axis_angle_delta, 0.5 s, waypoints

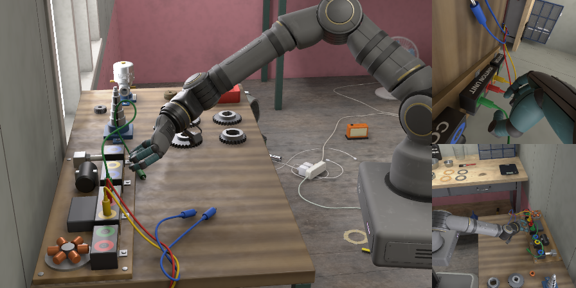R 641 104 90, 83 22 -51, -21 97 8, 15, tips 14 20 90, 14 59 92, 5 36 62. Camera 371 1163 645, 9 -90 -43, -100 -9 0

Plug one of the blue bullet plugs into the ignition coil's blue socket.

position: -3.1 -1.9 1.2; rotation: 0.27 0.24 -0.93 27.2; gripper: 1.6; thumb: 0.0 0.0 0.0; index: 0.0 0.0 0.0; middle: 0.0 0.1 0.0
